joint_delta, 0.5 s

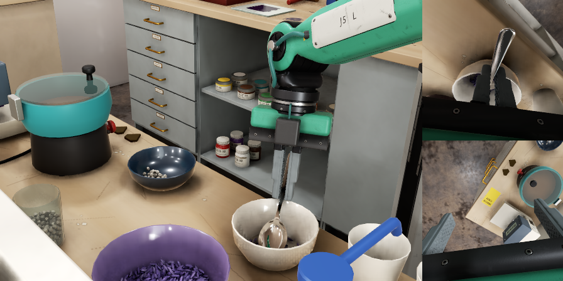R joints 100 10 -84 84 100 -98 75, 576 53 467, 0 0 -100, 0 100 0, 110. L joints 4 78 -54 128 33 -73 136, 299 431 63, 7 25 -97, -97 26 -1, 7. Torso joints 866. Camera 379 1061 458, 4 -89 -45, -100 -4 0

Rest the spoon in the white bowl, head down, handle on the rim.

L500499500500501500499519
